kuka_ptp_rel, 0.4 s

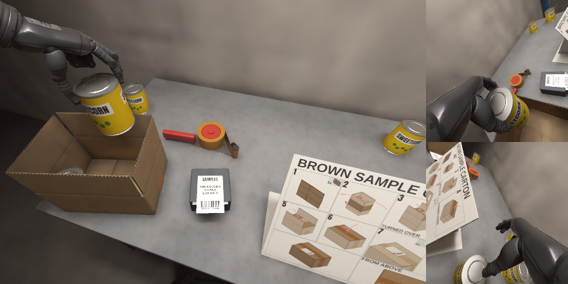R joints 87 105 -83 78 130 -74 -69, 309 -615 222, 7 6 -100, 80 60 9, 92, tips 15 -7 125, 23 100 125, 6 100 125, -10 41 66, -21 39 60. L joints 89 73 -52 114 101 -79 3, 416 276 368, 7 -6 -100, -75 65 -9, 79, tips 15 0 125, 24 -93 125, 6 -93 126, -10 -43 56, -22 -42 51. Torso joints 273. Base. Head 5 47. Camera 97 6 598, 64 6 -77, 9 -100 -1

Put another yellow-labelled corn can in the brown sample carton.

R: PTP_REL {A1 -0.11, A2 -0.59, A3 -1.95, A4 -6.34, A5 2.67, A6 -2.58, A7 -6.41}
L: PTP_REL {A1 -0.11, A2 0.18, A3 0.17, A4 0.44, A5 0.43, A6 0.09, A7 -0.28}
L: GRIP(64.1)
